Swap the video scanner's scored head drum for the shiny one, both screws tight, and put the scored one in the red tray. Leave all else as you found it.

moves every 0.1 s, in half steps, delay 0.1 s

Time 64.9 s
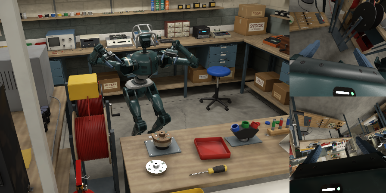C525 R436680800570560462554490583110e371690877 L545686829460558429409486540110e616708887

hold
R500496500 L500496500
R500488500e500490500 L500488500e500488500
R500478500e500478500 L500478500e500478500
R500468500e500466500 L500468500e500468500
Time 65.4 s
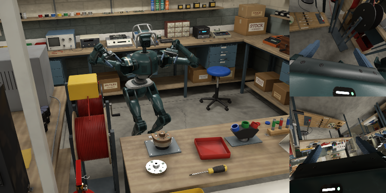C525 R436678800570560462554490583110e371689877 L545684829460558429409486540110e616707887

R500460500e500460500 L500460500e500460500
R500450500e500454496 L500450500e499452498
R500450500e500454496 L500450500e499452496
R500456500e500456500 L500456500e499456498
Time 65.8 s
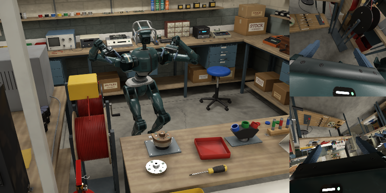C525 R436668800570560462554490583110e371681877 L545674829460558429409486540110e616698887

R500456500e500456500 L500458500e500456500
R500456500e500456500 L500456500e500456500
R500456500e500458500 L500456500e500456500
R500460500e500460500 L500460500e500460500
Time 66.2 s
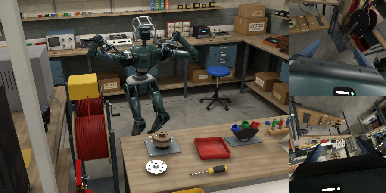C525 R436659800570560462554490583110e371671877 L545665829460558429409486540110e616689886

R500462500e500462500 L500462500e500462500
R500464500e500462500 L500462500e500462500
R500460500e500460500 L500460500e500460500
R500460500e501460502 L500462500e500460500
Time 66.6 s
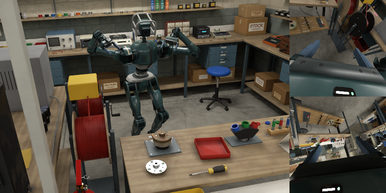C525 R436651800570560462554490583110e371663877 L545656829460558430409486540110e616680886

R500464500e500464500 L500464500e500464500
R500466500e500466500 L500466500e500466500
R500466500e500466500 L500466500e500466500
R500468500e500466500 L500468500e500466500
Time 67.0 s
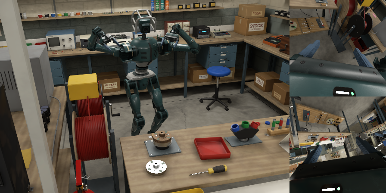C525 R436643800570560462554490583110e371655877 L545649829460558430409486540110e616672886

R500464500e500464500 L500464500e500464500
R500464500e500464500 L500464500e500464500
R500466500e500464500 L500464500e500464500
R500464500e500462500 L500464500e500462500
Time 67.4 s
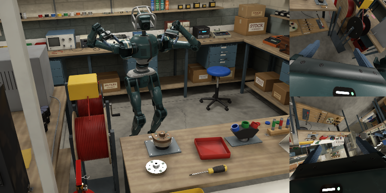C525 R436635800570560462554490583110e371647877 L545641829460558430409486540110e616665886

R500464500e499462503 L500466500e501464502
R500472500e500466504 L500474500e502470506
R500484500e500480504 L500484500
hold
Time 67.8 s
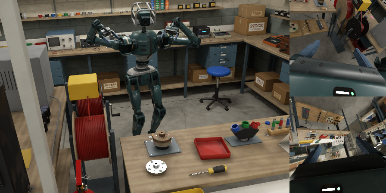C525 R436629800570560462554490583110e371639877 L545635829460558430409486540110e616657887

hold
R518504496504494499460 L499502485504492499460
R537512490509486495460 L497510469509480497460
R560524482514478491460 L497520446514466493460
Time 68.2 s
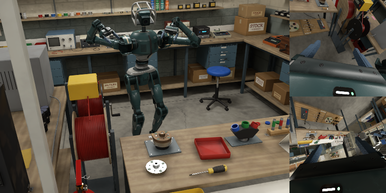C525 R438629800572560465552488585102e371638876 L545635827463560429408486536101e616656886

R578532481519472489460 L501528429515454488461
R599538485527466486460 L514536418508442482500
R611540489530464484466 L530544414499438475500e462450456
R613542494532466484500 L550546417489442466500e473454474
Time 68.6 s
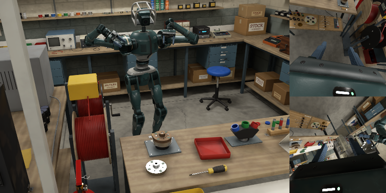C525 R456636797582556491530469590066e370639859 L547642812496568427400494500065e609647876

R614542502533470486500 L568546425482450458500e480472482
R616538508534476487500 L583544443481462454500e494488496
R617534512535482491500 L595542463482472451500e510486515
R617526512533490498500 L603540483490480455500e522490530
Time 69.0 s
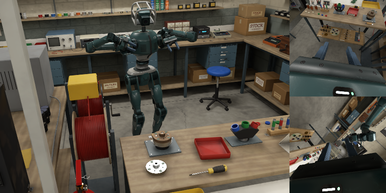C525 R480645797586546522508446584046e377647831 L562652798540554426408522466058e605640872

R620520513532498505500 L604538500496484461500e529500538
R622512512528506511500 L604536510503488469500
R622506512523512517500 L602534517505492474500
R620500513518518521500 L601534524509494484500
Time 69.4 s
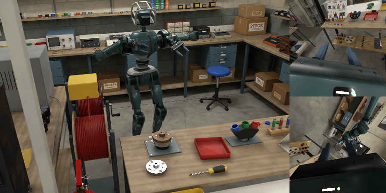C525 R506649800583545532511429569046e396662807 L584660798561539430422545457058e610640879

R619500516515522524500 L598536530512494493500
R619498516514526525500 L597536532511494502500
R620496517512530526500 L594534535510494509500
R618494518509536524500 L593534542510494520500e528512588
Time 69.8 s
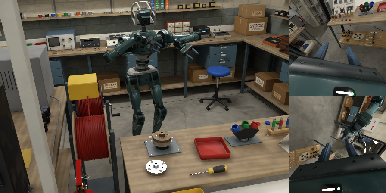C525 R531649804579556525534425557046e421660792 L605667804565541436425551457058e618644894

R616494519506542523500 L591534545507492530500e523510590
R612494520504546518500 L588532548501490538500
R610494519503548514500 L583534550498486546500
R598494517501548508500 L574528549493484550500
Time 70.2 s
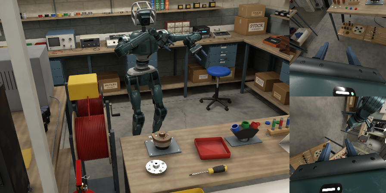C525 R556648808574567505560430539046e447646788 L624675814557558441418534454058e623648912

R583494516498544505500e591438528 L562520545490484548500
R560494512496534501500e567452526 L546512536491488538500
R541494506497524499500 L528508524493490526500
R520496501499514498500 L512504510497494514500
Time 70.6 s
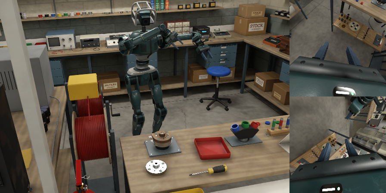C525 R572647812571569484571433522046e466634793 L636679823543570442417504444058e624650927

hold
L500498500500500500500
hold
hold
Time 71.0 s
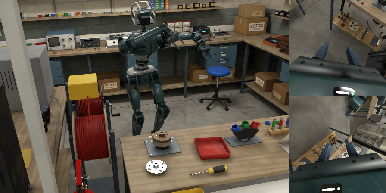C525 R574646812570569481571432519046e469632795 L637679824541571442418500442058e623651929

B505500497
B514500492
B525500486
B535500481
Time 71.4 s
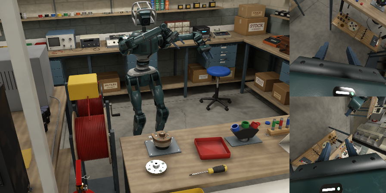C525 R574646808570568480571432518046e469632793 L638678819540570441417500444058e625651926

B544499476
B552499471
B558499467
B563499464
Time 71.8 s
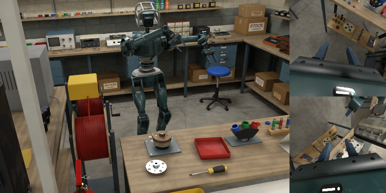C525 R575646784568569475573432512046e470632779 L640679790535571439413500450058e634651901

B566498463
B569498462
B569498461
B568498461
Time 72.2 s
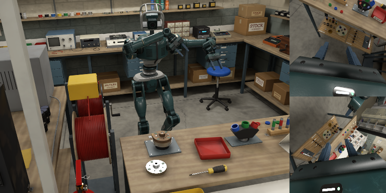C525 R574646750565569468573432504046e469632757 L639679748528571435408500460058e645651860

B565498463
B562499465
B556499468
B549499472
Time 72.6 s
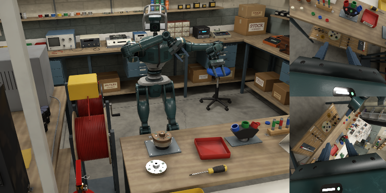C525 R569646717561569461573432496046e465632735 L633679708521571433404500470058e652651818

B541499478
B532500482
B522500488
B511500493
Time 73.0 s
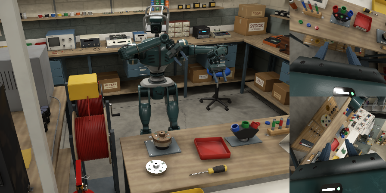C525 R564647697559569457573432491046e461632721 L628679685517571431403500476058e654651790

B505500497
B508502496
B517503491
B528504486
